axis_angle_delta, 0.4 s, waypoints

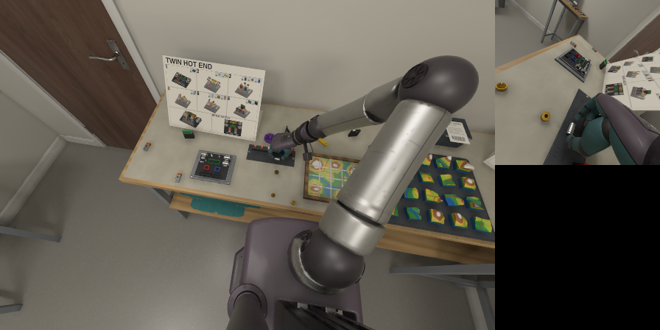R 459 97 34, 0 0 -100, 3 100 0, 17, tips 15 24 125, 15 69 125, 7 43 74, -10 40 66, -22 40 59. Base. Camera 6 163 791, 46 7 -88, 14 -99 0

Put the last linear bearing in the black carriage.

position: 0.1 0.0 -1.0; rotation: 0.03 -0.23 -0.97 0.4; gripper: 1.7; thumb: 0.0 0.0 0.0; index: 0.0 0.0 0.1; middle: 0.0 0.0 0.0; ring: 0.0 0.0 0.0; little: 0.0 0.0 -0.1
